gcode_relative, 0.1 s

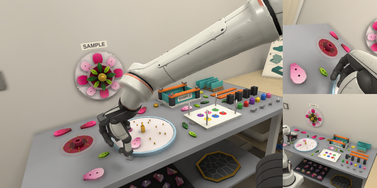R 440 255 46, 0 -1 -100, 94 35 0, 24, tips 24 35 154, 24 98 156, 9 62 105, -14 57 93, -30 55 84. Base. Camera -64 338 426, 88 -34 -34, -39 -91 -11

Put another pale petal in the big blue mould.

G91 G1 X-3.8 Y9.8 Z-1.2 A0.2 B0.1 C-3.5 S23.2
